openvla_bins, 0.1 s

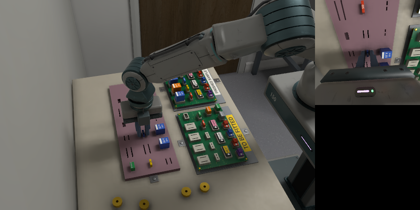R -44 81 923, 1 71 71, 98 -16 15, 14. Base. Camera 730, 0 -70 -71

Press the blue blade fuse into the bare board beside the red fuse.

128 128 128 128 128 128 32 128 128 128
